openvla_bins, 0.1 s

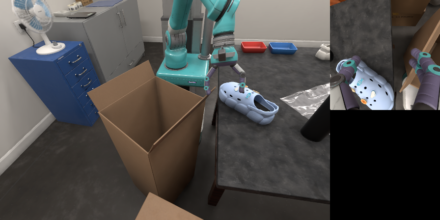R 186 -63 494, 12 96 26, -93 2 36, 82, tips 0 -49 122, 10 48 123, -10 48 123. Camera 1199, -6 -72 -69

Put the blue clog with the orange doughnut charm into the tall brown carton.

136 123 132 126 115 121 197 128 128 128 128 128 128 128 128 128
